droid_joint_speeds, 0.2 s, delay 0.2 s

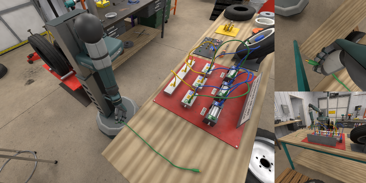R joints 33 56 133 -35 -117, 365 -244 814, 20 -78 -60, 35 63 -70, 9, tips 15 33 125, 25 56 126, 6 56 125. Torso joints 739. Base. Camera 714 -446 1570, -39 49 -78, 84 53 -8

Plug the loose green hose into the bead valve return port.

[0.00, 0.00, 0.00, 0.00, 0.00, 0.94, 0.000, 0.000, 0.000, 0.000, 0.000, 0.000, 0.000, -0.013, 0.001, 0.000, 0.000, 0.000, 0.00]
